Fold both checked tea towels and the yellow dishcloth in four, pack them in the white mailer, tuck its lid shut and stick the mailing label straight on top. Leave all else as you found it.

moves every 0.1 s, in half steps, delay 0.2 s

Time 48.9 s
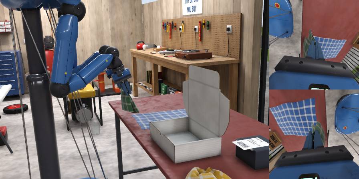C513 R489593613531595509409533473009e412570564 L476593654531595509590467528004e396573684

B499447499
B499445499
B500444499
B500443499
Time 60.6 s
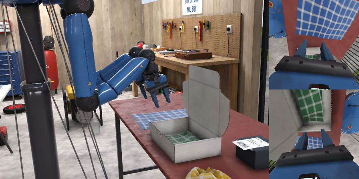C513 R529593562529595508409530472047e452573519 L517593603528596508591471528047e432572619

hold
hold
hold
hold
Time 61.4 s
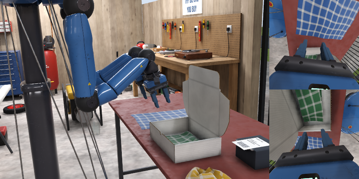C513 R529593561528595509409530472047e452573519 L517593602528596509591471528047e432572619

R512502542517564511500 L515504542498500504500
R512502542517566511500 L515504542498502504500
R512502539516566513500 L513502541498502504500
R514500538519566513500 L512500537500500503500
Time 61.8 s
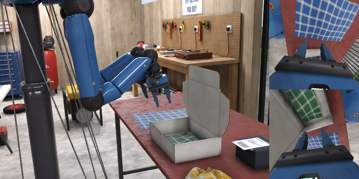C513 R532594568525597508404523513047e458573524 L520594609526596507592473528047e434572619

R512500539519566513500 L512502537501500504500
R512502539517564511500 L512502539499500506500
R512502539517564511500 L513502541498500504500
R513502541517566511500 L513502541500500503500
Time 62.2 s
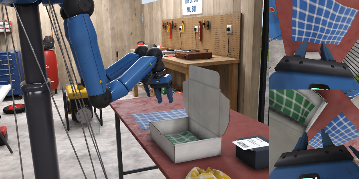C513 R534594577520598510421510561047e465572529 L522594618522597507593477527047e438571621

R513502541515566511500 L513502541500500503500
R512502539515566511500 L514502538498500504500
R514500538513568510500 L514502538498500504500
R514500538511568509500 L513502541501500504500
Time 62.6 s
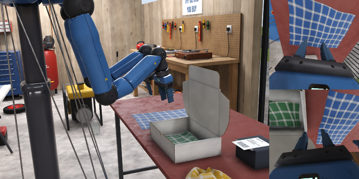C513 R537595586517598512460495592047e470570534 L525595627520598506594480528047e442571623

R514502538509568508500 L513502541501502504500
R512502537506568508500 L512502539498502504500
R512502537505568509500 L512500539498500504500
R512502537505568509500 L512502539
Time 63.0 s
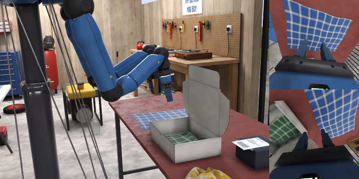C513 R540596594516598511512487598047e475567540 L529596636516599505595483527047e447569625

R512502537505568506500 L514502538500500503500
R514500535505568506500 L514502538499500506500
R514500538506568508500 L514502538
R514502538505568509500 L512502539500500503500
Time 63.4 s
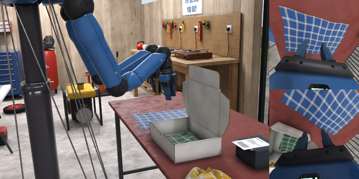C513 R543596603515599506560486578047e481563548 L531596644513599504595486527047e452567629

R511502538505568509500 L513502541498502504500
R511500535506562508500 L512502537
R506500523504538505500 L508500522500500503500
hold
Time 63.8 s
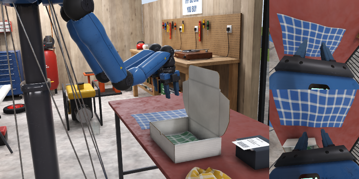C513 R546597611510599503592489538047e486558555 L534597653510599502596490526047e456565632

hold
hold
hold
R506538498500502503500 L506538501500500503500
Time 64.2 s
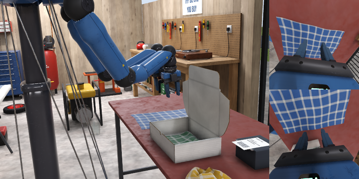C513 R547597613509600503596490527047e487557556 L535597655509600502596491526047e457565633

R512578498498504507500 L514578501498502507500
R512592498498504510500 L517590499498504510500
R512588498499502508500 L519588497499504508500
R510584497498502507500 L514584498499502506500
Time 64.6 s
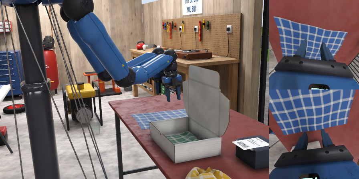C513 R548608613506600502596494526047e489557556 L537608655505600501596494526047e459564633

R509578498499502506500 L510578499498502504500
R504568499 L504568499
R503554500500500500500 L503556500
R501540502 L502542499500500500500
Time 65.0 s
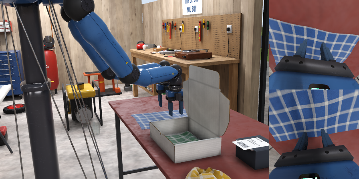C513 R550626612500600500597500524047e493553558 L540626655500600500597500524047e463562634

R500526500 L500528500
R499512498 L500512500
R499506498
hold
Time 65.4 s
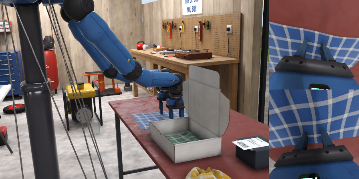C513 R551634612500600500597500524047e495551560 L540634655500600500597500524047e464561634

hold
R499506498500500500490 L498506501500500500490
R499506498500500500490 L498506501500500500490
R499506498500500500490 L498506501500500500490
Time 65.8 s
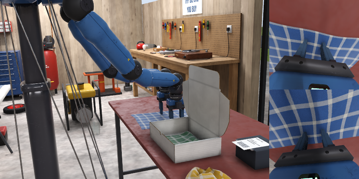C513 R551634612500600500597500524047e495550560 L540634655500600500597500524047e464561634

R500506500500500500490
R500506500500500500490
R500506500500500500490 L500506500500500500490
R500506500500500500490 L500506500500500500490
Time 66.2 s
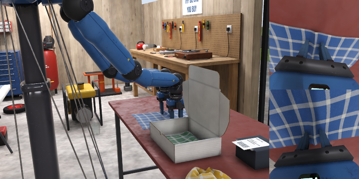C513 R550634612500600501597500524037e495551560 L540634655500600500597500524037e464561634

R500506500500500500494 L500506500500500500490
hold
L500506500500500500494
hold
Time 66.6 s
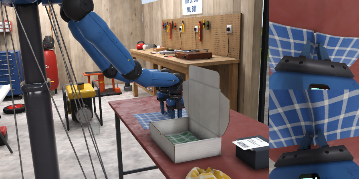C513 R550634612500600501597500524027e495551560 L540634655500600500597500524028e464561634

hold
R499506498500500500490 L500506500501500502490
R499506498500500500490 L500506500501500502490
R500506497498500501493 L500506500500500500494
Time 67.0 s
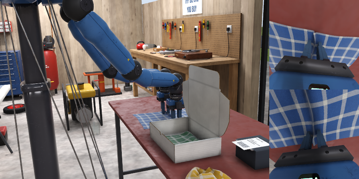C513 R550634612500600501597500524013e495551560 L540634655500600500597500524013e464561634

R500506497498500501494 L500506500500500500494
hold
hold
hold
hold
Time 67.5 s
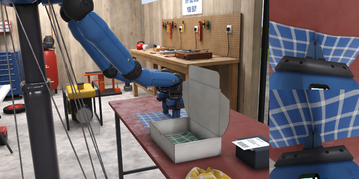C513 R550634612500600500597500524006e495551560 L540634655500600500597500524005e464561634

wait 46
R500476500500500500500 L500476500
R500446503 L500444497499500498500
R500422503502500496495 L500420497500500497495
R497410500501500494500 L499410498502500496500
R497400500501500494500 L499402498502500493500
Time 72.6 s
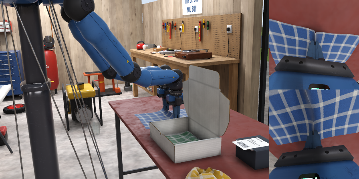C513 R551624613501600501597498524004e492554558 L540624654501600500597499524004e462562633

R498398501502500493500 L497400500502500493500
R502404509502496493500 L497404505501496494500
R506414516501492494500 L496414511501492494500
R506448513500492497500 L496448508502492496500
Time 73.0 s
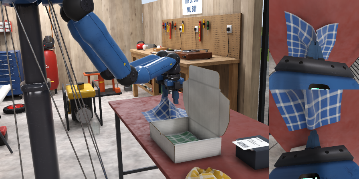C513 R550605613506600503597493524000e490556556 L540605654506600502597493524002e461563633

hold
R500500500
hold
L500498500
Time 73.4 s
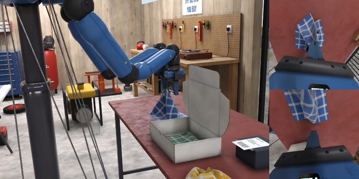C513 R551596615508600503595491528000e491554558 L539596656508600503596491528002e461563634

hold
hold
hold
R483518504498472501514
R467536507498444501512
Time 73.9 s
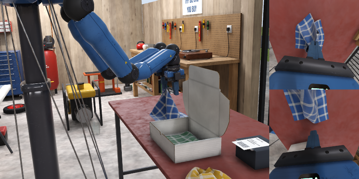C513 R551596615508600503596491528000e491554558 L539596656508600503596491528002e461562634

R461542509496436501500
R462540511496436501512
R462542511497436503500
R464542510497436503511
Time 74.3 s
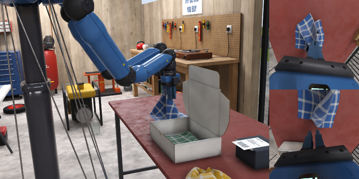C513 R544604617505600503573494568012e486557557 L539595656508600503596491528002e461562634

R462542508496436501500
R462542508496436501506
R461542509497436503500
R464542510497436503506
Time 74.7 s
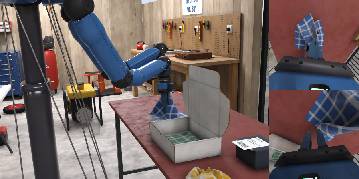C513 R536613619503600502538497593028e483559557 L540596656508600503596491528002e461562634

R465544508498440501500
R470548507498448501500
R478552505498462501500
R487552503498478501500
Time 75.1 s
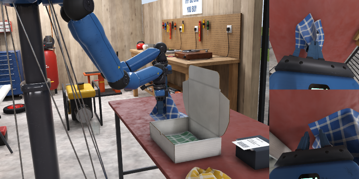C513 R528623621501600501492499600035e480560557 L539596656508600503596491528002e461562634

R496544501500490500500
R498534501
R500518500
R499506498500500500483
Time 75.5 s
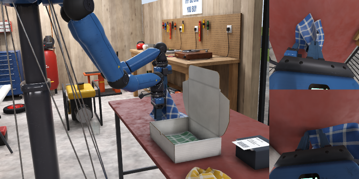C513 R526634622500600500477500597035e480559558 L540596656508600503596491528002e461562634

hold
hold
hold
hold
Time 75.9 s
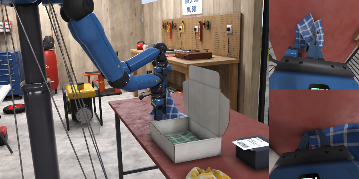C513 R526634622500600500476500597033e480559558 L539595656509600503596491528002e461562634

R497506497500502500497
hold
L500500500
R499506498498500501492
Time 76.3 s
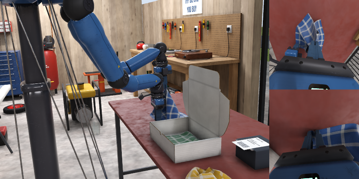C513 R526634622501600501477500597016e480559558 L539596656508600503596491528002e461562634

R499506498498500501492
hold
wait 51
R481500490 L487516503
R463494484 L471532506
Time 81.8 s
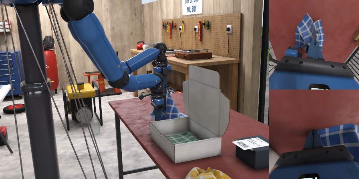C513 R526634622500600500477500597006e480559559 L539596656509600503596491528002e461563634

R451492481500500500495 L463540505
R445492481 L460540505
R438496479 L458544506
R434498480 L458548506
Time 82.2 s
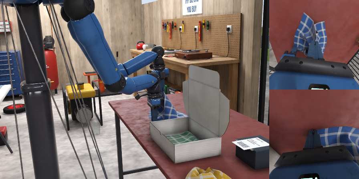C513 R518633619500600500476500597005e473565552 L533603657508600503596491528002e453566632

R434500480 L460550505
R434500480 L460550508
R431500480 L458550506
R430500478 L457548505
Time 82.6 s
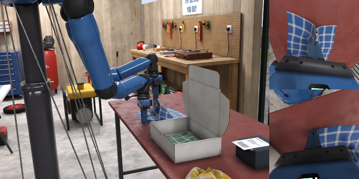C513 R504632614501600500477500597002e464569543 L524613658508600503596491528002e443570631

R430500478 L455550506
R435500481 L461546506
R461500488 L477528504
hold
